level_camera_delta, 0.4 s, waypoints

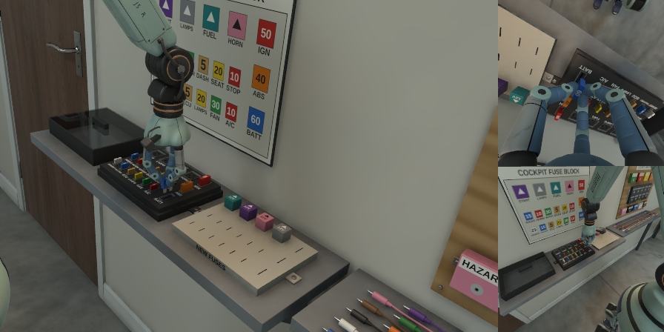R -129 473 863, 0 100 -1, -70 1 71, 3, tips 0 -12 145, 5 6 144, -4 6 143. Base. Camera 552, 5 44 90, 99 -11 0

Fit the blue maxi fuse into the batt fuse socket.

R500511501500500500538t500531477i466478462m533478464 B500500500
